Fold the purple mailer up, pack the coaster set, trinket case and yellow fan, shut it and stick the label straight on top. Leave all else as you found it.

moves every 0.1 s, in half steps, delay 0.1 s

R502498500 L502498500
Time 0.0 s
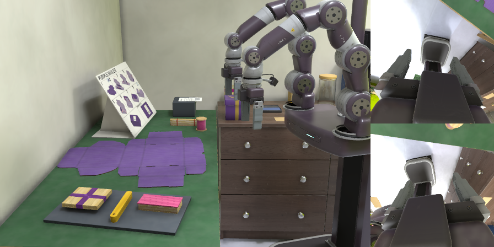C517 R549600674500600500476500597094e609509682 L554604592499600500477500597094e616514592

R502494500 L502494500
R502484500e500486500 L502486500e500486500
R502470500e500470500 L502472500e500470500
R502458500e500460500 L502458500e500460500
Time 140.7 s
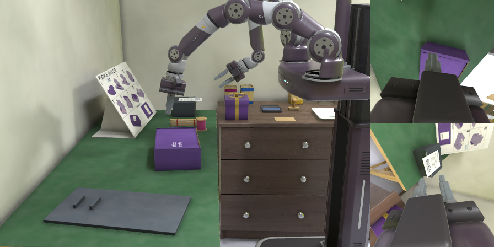C517 R538598751416553507447415505034e586499750 L481605639479598500598521501000e547509620

hold
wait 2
R503496495
hold
hold
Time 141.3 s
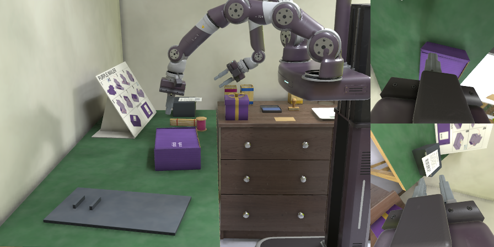C517 R538598750416553507447415505034e586499750 L481605639479598500598521501000e547509620

hold
R484526502501498518500
R467552507504498538500
R461564508503498546500
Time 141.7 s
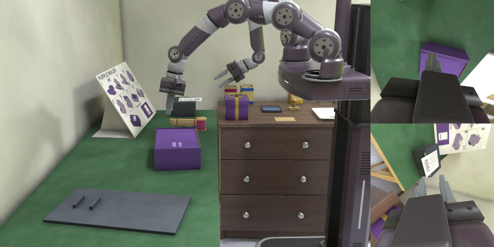C517 R537600751413549507451413504034e585503752 L481605639479598500598521501000e547509620

R463564508503498548500
R462558504505498546500
R460550502504500542497
R456532500502500528500
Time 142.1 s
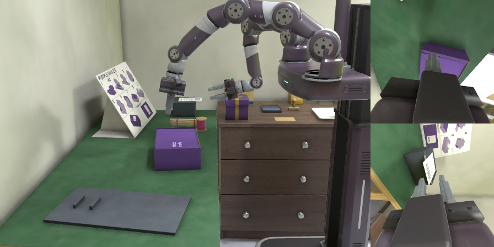C517 R527615753401514506486401501034e580542758 L481605639479598500598521501000e547509620

R454516501500502516493
R458504500501502508500
R467500499500502502488
R484498498
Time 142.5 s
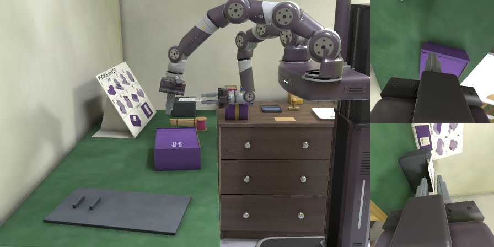C517 R518619754400504506496400500024e574549755 L481605639479598500598521501000e547509620

R496498501500500500488
hold
R502496500
R502486500501500490500
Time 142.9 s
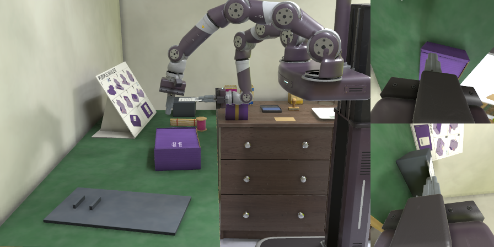C517 R516619754400504506497400501000e573549754 L481605639479598500598521501000e547509620

R504474499501500482500
R510456499501500480500
R519444495500500484500
R528426486500500502500
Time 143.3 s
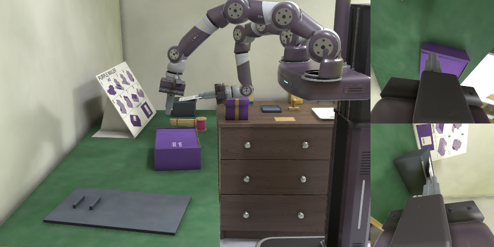C517 R516614754401514506486401501000e573538754 L481605639479598500598521501000e547509620

R532416469501498518500
R519440435501498520500
R500472403500498512500
R491492384501496508500
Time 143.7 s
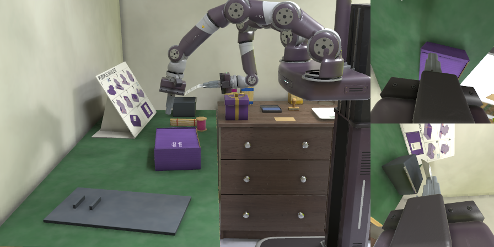C517 R522600747401508506492400501000e574528753 L481605639479598500598521501000e547509620

R489498382
R488500380499496504500e415534403
R488500380499496504500e424526380
R489502382e457512345 Le500502500
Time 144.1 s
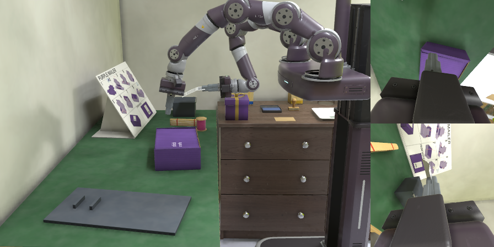C517 R518600721400506504494400500000e554534730 L481605639479598500598521501000e547509620

R489500382501498504500e487500328 Le498500500
R489496382e495496327
R491500384498498502500e508496333 Le498502500
R491502384498498502500e527494340 Le498500500
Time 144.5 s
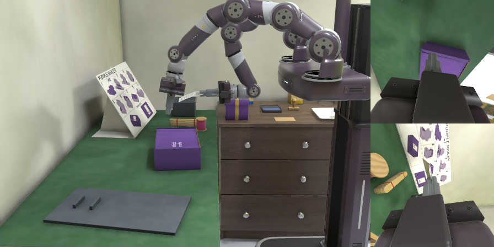C517 R515600697400503502497400500000e552534694 L481605639479598500598521501000e547509620

R489500384e545490352 Le498498500
R489500384500498500500e543492368
R491500384500496500500e540494385 Le500502500
R491500384500496500500
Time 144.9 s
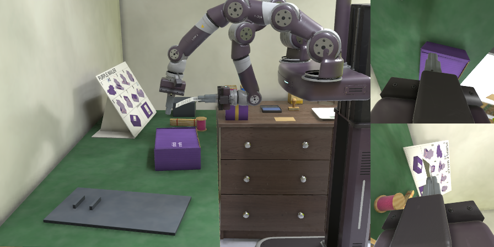C517 R513601676400502500498400500000e559533671 L481605639479598500598521501000e547509621

R489500384500498502500
R489502386500498502500
R490502394500496500500
R496500432
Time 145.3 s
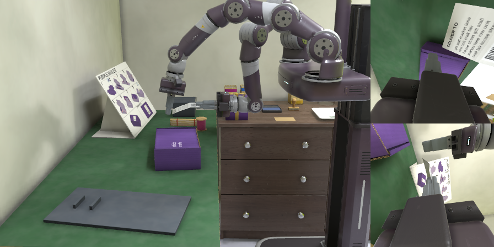C517 R510601652400500499500400500000e567533651 L481605639479598500598521501000e547509621

R500498476
hold
hold
hold
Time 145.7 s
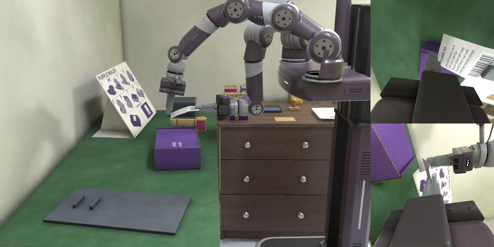C517 R509602643400500498500400500000e569533646 L481605639479598500598521501000e547509621

hold
R500498502
hold
hold
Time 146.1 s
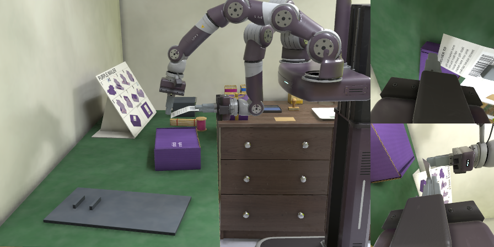C517 R509602643400500497500400500000e569533647 L481605639479598500598521501000e547509621

hold
B500504500
B502515502
B503531505
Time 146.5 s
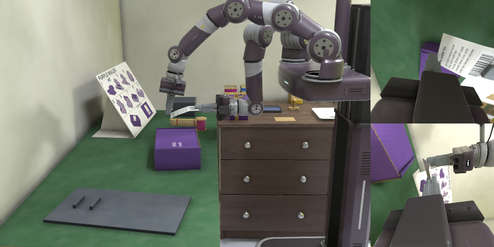C517 R509602643400500497500400500000e569533646 L481605638479598500598521501000e547509620

B504545508
R500498488 B505553509
B506554509
B505550508
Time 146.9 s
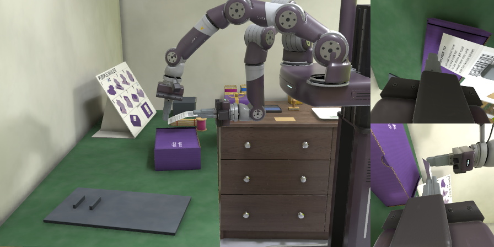C517 R506601616400500495500400499000e567533622 L479605611479598500598521503000e545509595

B504539506
B502523504
hold
hold
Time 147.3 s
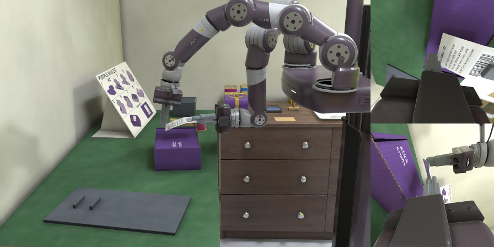C517 R505601603400500494500400499000e566533610 L478605598479598500598521505000e544509584

hold
hold
hold
hold
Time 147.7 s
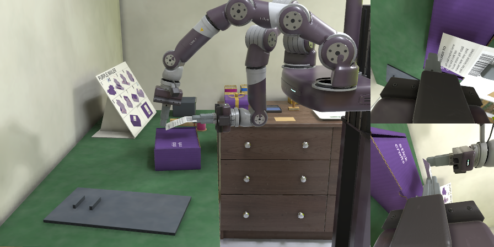C517 R505601605400500493500400500000e566533610 L478605599479598499598521505000e544509583

hold
hold
R484522522500504500500
R468542536500508500500
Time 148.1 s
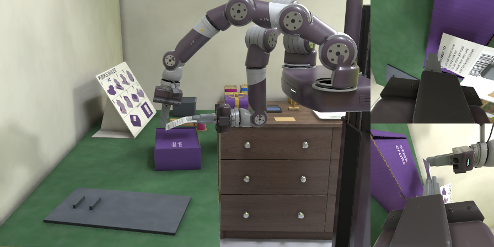C517 R504603606400500495500400500000e564535611 L478605599479598499598521504000e544509583

R475534527
R493512511
hold
hold
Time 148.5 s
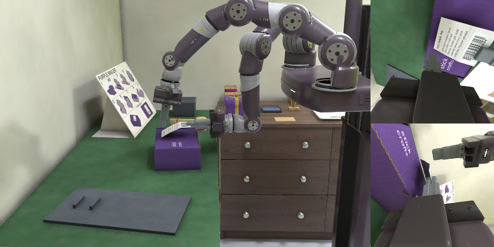C517 R501608610400500497500400500000e562539613 L478605599479598499598521505000e544509583

hold
hold
hold
R502500498
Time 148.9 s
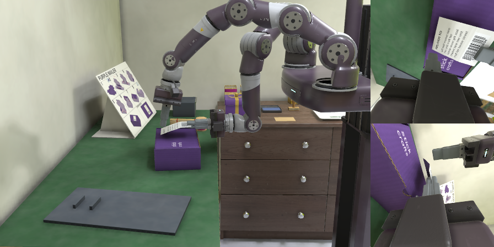C517 R501608610400500497500400500000e562539613 L478605599479598499598521505000e544509583

hold
R502498500
hold
hold
R504518502500500496500 L502510514
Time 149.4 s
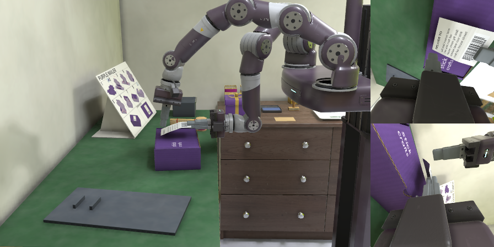C517 R501608609400500497500400500000e562539613 L478605599479598499598521505000e544509583

R506534501501500492500 L503520526500502500500
R504536500501500490500 L502526534500504500500
R504530500501500488500 L502526534
L503526528
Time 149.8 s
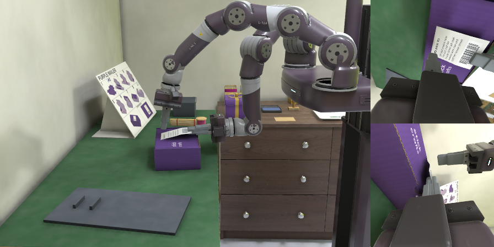C517 R501615609400507497493400499000e562542613 L478610605479598499598521503000e543514587

R502504502500500496500 L504526522500502500500
L501526512
R502498500 L502526504
L502522500
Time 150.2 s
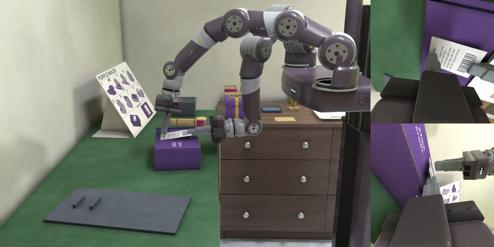C517 R501616609400509497491400499000e562542613 L478616608480598499598520502000e543518589

L502516500
L502508500
hold
hold
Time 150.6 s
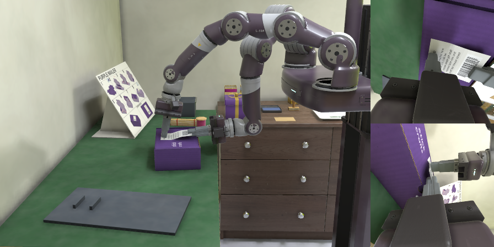C517 R501615609400509497491400499000e562542613 L478618608479598500598521502000e542520589

R502496500500500500510 L502506500
R506494501500500500508 L502510500
R526494501
R549500503
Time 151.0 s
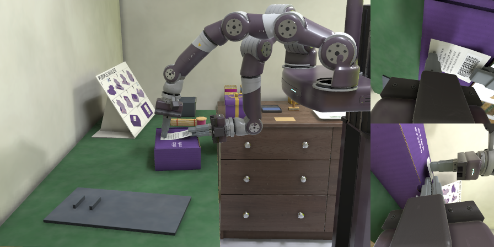C517 R502615609400509497491400499007e562541613 L478618608479598500598521502000e542521589

R561524502499500494500
R557546502501500488494
R530558501500500486500
R506562503500500486500 L504510500
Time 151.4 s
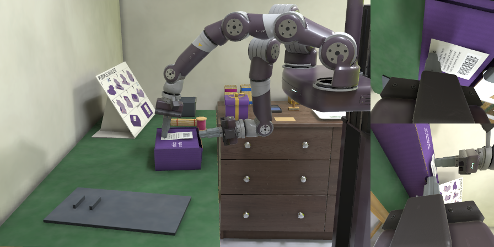C517 R512618609401511497489401499000e567543609 L478618609479598499598521502000e542521589

R498502500500500500505 L498502500
R494502501
hold
hold
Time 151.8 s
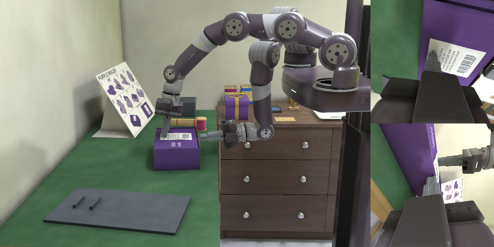C517 R511619609400509498491400499000e568546608 L478618609480598500598520502000e542521589

hold
hold
hold
hold
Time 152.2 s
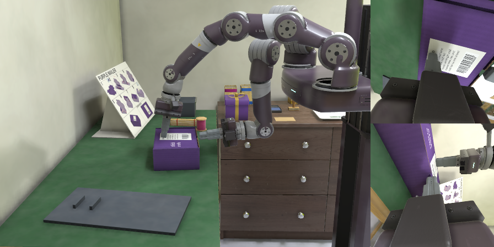C517 R512619609401510498490401500000e568544608 L478618609479598500598521502000e542521589

R508498499500500496500 L504504498
R514498500499500490500
R514508502501500488500 L504506498
R508518501501500488500 L506508497500498500500
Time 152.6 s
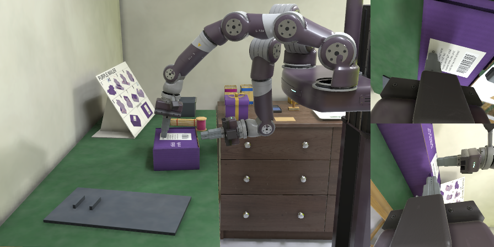C517 R514619609401516498484401500000e569542608 L478618608479598500598521502000e542521589

R502524500501500490500
R498526500499500490500
R494522501
R492514499
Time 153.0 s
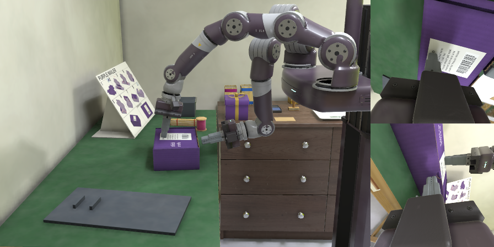C517 R513624609403522498478402500000e568543608 L478618608478598500598522503000e542520589

hold
hold
hold
hold
L512510497
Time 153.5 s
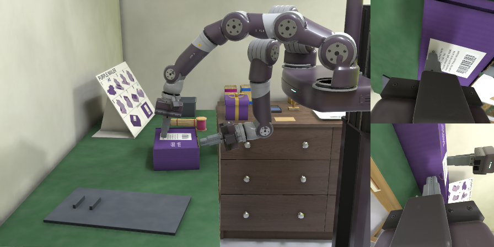C517 R512625609403522498478402500000e567544608 L478618608478598500598522503000e542520589

L520512498
L530512499
L540512498
L544512499
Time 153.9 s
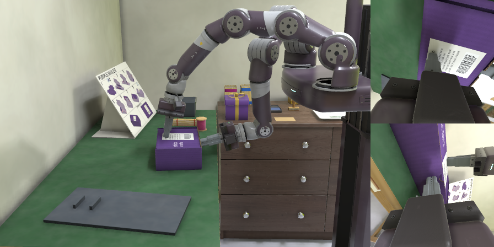C517 R513625609403522498478403500000e567544608 L481618608477597500597523503000e544517589

L546514499
L546514499
L546514499
L548514501
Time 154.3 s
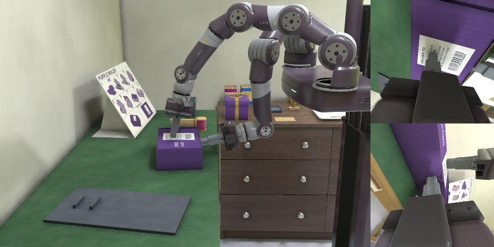C517 R513625609403522498478402500000e567544608 L487618608477597500597523503000e546514590

L550514501
L548514501
L548514501
L548514499
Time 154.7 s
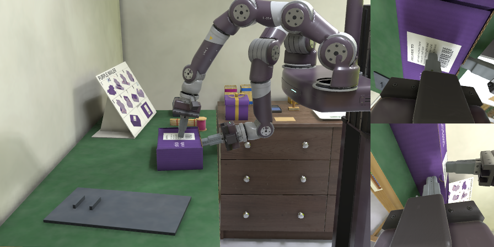C517 R513625609403522498478403500000e568544608 L494618609477597500597523503000e548510591

L546514499
L536514498
hold
hold
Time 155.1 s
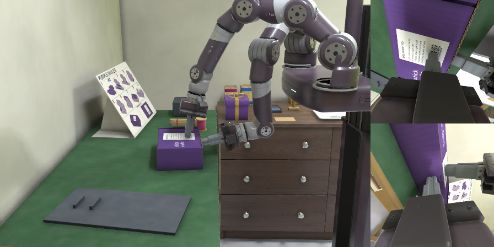C517 R513625609403522498478403500000e568544608 L499619609477597500597523503000e551507591

hold
L510470495499500494510
R498498500 L504432483497500494524
R516494502502500498500 L490418459
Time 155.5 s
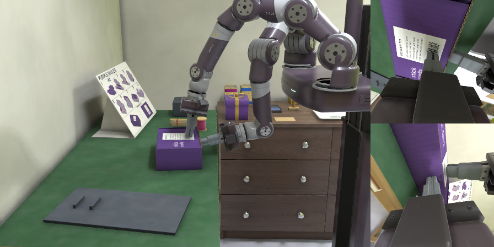C517 R512625609403522498478402500000e567544608 L500615608479598500598521502019e551506591

R537486504501500494529 L488436429500498500523
R540470514501500490500 L486448411
R531456527500500486540 L488454407500500500523
R522448536500500482531 L486454407500500498500
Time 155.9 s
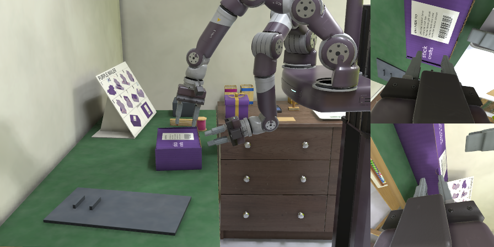C517 R519621611404528497472404499044e570539607 L497602593478598500598522503062e554495582

R518450536500500482500 L487458415
R511466525501500490500 L492474447
L498488480
hold
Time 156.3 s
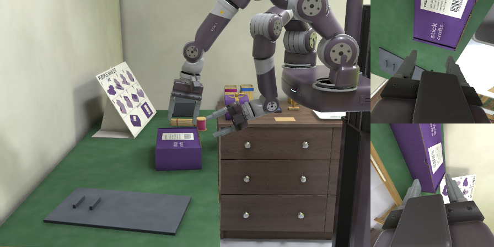C517 R522613617407537497463407499060e569523612 L495595578479598500598521503070e555490571

hold
hold
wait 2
L500498502
hold
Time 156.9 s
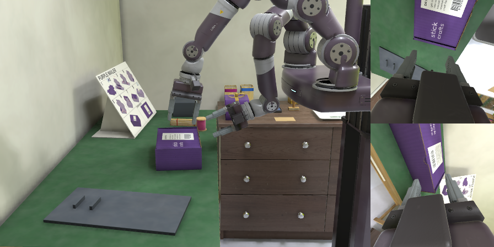C517 R521613617407537497463407499060e569524611 L494595578479598499598521503070e555490571

hold
hold
hold
hold
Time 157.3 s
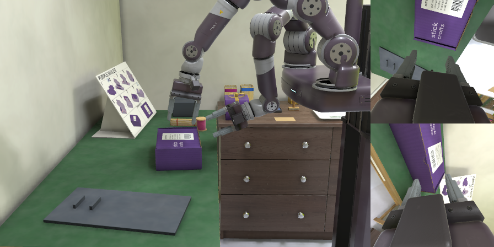C517 R521613617407537497463407499060e569524611 L494595578479598499598521503070e555490571

hold
hold
hold
hold
